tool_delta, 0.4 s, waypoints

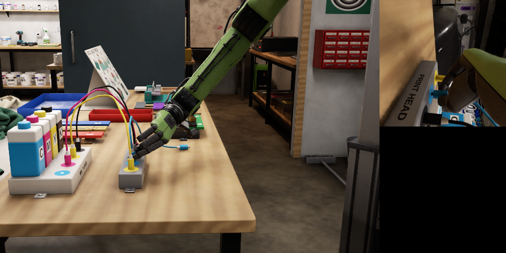R -133 327 1007, -78 57 -25, 20 -15 -97, 1, tips 9 37 123, 15 60 126, 7 45 63, -10 43 56. Base. Camera 388, 0 24 97, 100 -1 0

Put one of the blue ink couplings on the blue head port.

R495500499504500487506t499496500i500503500m500500500r500500500 B500500500
